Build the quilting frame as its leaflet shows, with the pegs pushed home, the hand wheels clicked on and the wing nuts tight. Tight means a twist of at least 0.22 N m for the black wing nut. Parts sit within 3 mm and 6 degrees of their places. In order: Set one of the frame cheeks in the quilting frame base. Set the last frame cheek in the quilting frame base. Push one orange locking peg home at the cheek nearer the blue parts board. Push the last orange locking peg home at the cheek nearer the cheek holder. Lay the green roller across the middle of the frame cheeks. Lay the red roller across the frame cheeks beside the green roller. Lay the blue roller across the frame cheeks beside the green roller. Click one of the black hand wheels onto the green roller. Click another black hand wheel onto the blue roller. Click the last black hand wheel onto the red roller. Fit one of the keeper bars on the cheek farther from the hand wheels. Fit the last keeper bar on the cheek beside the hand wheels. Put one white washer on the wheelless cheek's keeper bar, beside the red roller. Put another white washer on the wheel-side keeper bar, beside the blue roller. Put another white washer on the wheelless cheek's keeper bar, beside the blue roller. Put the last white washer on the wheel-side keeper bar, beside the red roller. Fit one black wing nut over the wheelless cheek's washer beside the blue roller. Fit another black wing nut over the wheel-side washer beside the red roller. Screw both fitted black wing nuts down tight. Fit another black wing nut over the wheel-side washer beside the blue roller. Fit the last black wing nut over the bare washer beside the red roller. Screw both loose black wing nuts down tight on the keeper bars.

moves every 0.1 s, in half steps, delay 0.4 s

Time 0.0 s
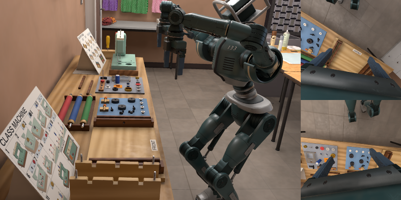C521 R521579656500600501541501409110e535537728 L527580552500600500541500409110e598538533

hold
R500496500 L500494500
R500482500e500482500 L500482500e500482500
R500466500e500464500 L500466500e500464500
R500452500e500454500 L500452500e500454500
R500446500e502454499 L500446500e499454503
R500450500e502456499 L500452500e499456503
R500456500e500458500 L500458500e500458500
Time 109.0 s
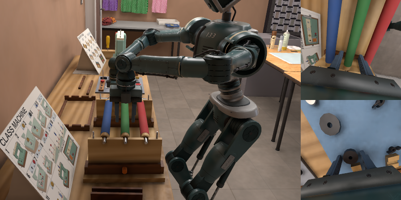C521 R458654640500600501502501400056e504570691 L482613496500600501600500509046e552553468

R500500500500500500460
R500500500500500500490
R500500500500500500490
R500500500500500500490
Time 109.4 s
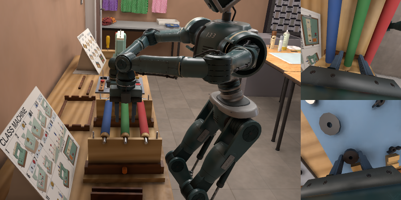C521 R458654640500600501502501400043e504570691 L482613496500600501600500509046e552553468

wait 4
R500484500 L491492509
R499466498498502501500 L480486518
R499448487489510501500 L460482533
R500444471479520497500 L445486547
R499454445462534489500 L435498556
R499466426448548482500 L435512554
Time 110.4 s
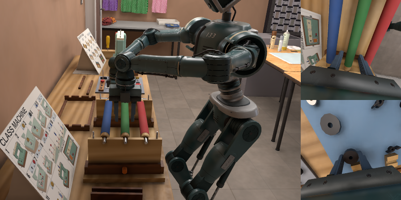C521 R458652640500600501502501400043e504570691 L481612497500600501600500509046e551552468

R499472417441556476500 L448514541
R499470417441556472500e510516507 L467510528
R499470417440552466500 L484504514
R499468417442548460500
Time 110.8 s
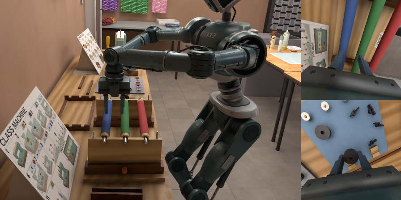C521 R458642632503598480482481403043e506567694 L470611507500600501600500509046e541552477

R499468417442544454500
R498466419442538450500
R499466421442532445500
R500466423443528442500
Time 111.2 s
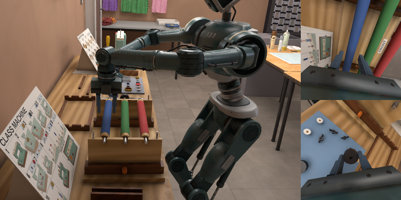C521 R458636614507579439441454434043e508571695 L463612512500600501600500509046e533553485

R499464426444522440500
R498464428446516439500
R499470441454508448500e495550452
R501478458466504463500
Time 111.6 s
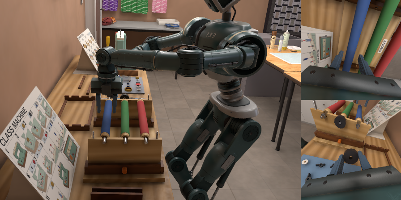C521 R457629597510543410412463472043e508582691 L463612512500600501600500509046e533553484

R499488478483502481500
R499496494495500494500
hold
hold
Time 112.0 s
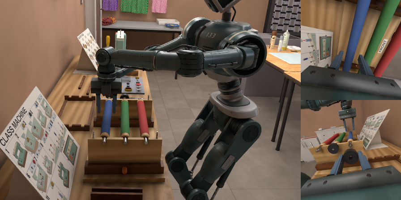C521 R457622583510504401401494489043e508594682 L463613512500600501600500509046e533553484

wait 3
L500510500
R501500497 L500522500
R503500488 L502536499497500499500
R505500478 L502544499
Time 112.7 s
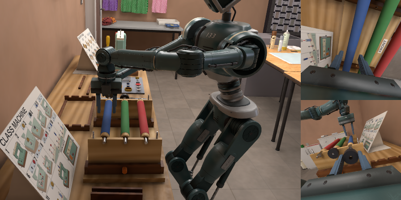C521 R457621581510499401401500490043e508597679 L463612512500600501600500509046e533553484

R506500469 L502548499
R507500466501502502500 L500544500
R506500471 L500536500
R503500479 L500526500
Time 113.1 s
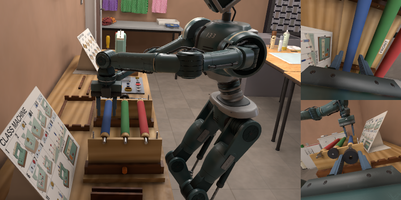C521 R457621581510499401401499490043e508597679 L463616512500600500600500509046e533555485

L500514500
L500504500
R500500500
L500500500500500500460
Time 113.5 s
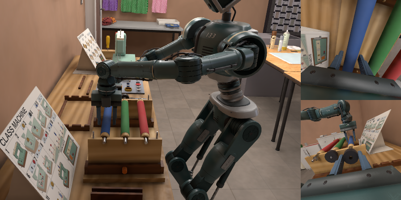C521 R459621574509499400400499491043e507598676 L464626512500600500600500509046e533559485

L500500500500500500460
L500500500500500500460
L501500502500500500467
hold
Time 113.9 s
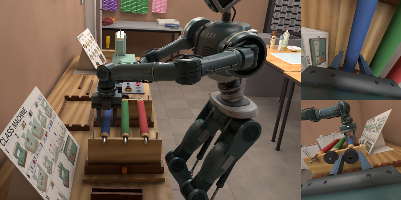C521 R459621573509499400400499491043e507598675 L464627512500600500600500509046e533560485

R500500496 L500500500
R500500491
R500500487
R502500486
R502500486
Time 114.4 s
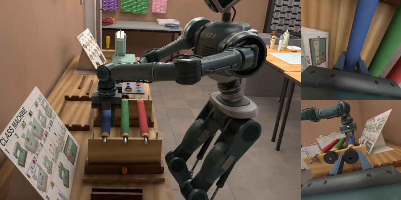C521 R459621573509499400400499491043e507598675 L464627512500600500600500509031e533560485

R501500488
R501500493
hold
hold
